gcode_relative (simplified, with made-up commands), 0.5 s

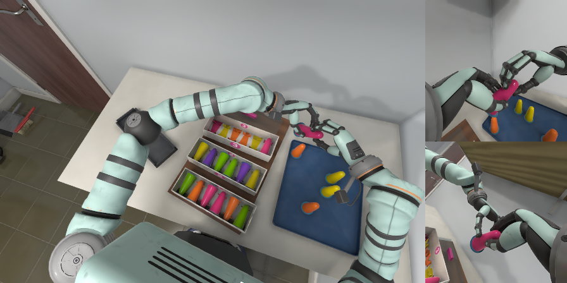R 540 -199 282, 48 53 -70, 60 38 70, 17, tips 13 25 105, 18 54 106, 3 54 105. L 559 -180 269, -37 -63 -68, -78 61 -14, 27, tips 13 -20 105, 18 -59 105, 3 -60 105. Base. Camera 237 -29 760, 39 17 -91, 31 -95 -5

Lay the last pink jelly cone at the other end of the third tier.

T1 G91 G1 X0.0 Y0.0 Z0.0 A0.0 B0.0 C0.0 S16.2
T1 M100 (thumb) -1.8 -13.3 3.8
T1 M100 (index) 0.5 8.7 1.5
T1 M100 (middle) -0.2 4.7 1.3
T2 G91 G1 X0.0 Y0.0 Z0.0 A0.0 B0.0 C0.0 S8.1
T2 M100 (thumb) 1.1 -10.8 -2.8
T2 M100 (index) -1.0 6.0 -1.9
T2 M100 (middle) 0.0 2.1 -0.8
